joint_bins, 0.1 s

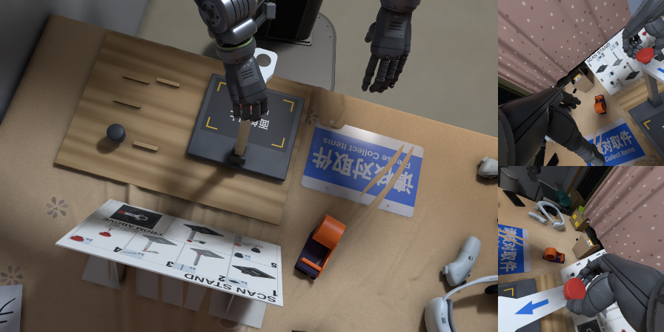R joints 104 39 -115 88 88 -40 23, 623 -142 340, 0 0 -100, 87 50 0, 31, tips 13 16 105, 18 60 106, 3 58 105, -11 53 102, -23 54 92. L joints 114 29 -112 108 69 -68 85, 543 62 398, 0 0 -100, -100 0 0, 81, tips 13 10 103, 18 -89 104, 3 -90 105, -11 -90 102, -24 -88 86. Torso joints 828. Base. Camera 1013 -186 1164, -31 6 -95, -8 99 9

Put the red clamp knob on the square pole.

128 128 128 128 128 128 128 49 128 128 128 128 128 128 128 128 128 128 128 128 128 128 128 128 128 128 128 128 128 128 255 128 128 128 128 128 128 128 128 128 128 128 128 128 128 128 128 128 128 128
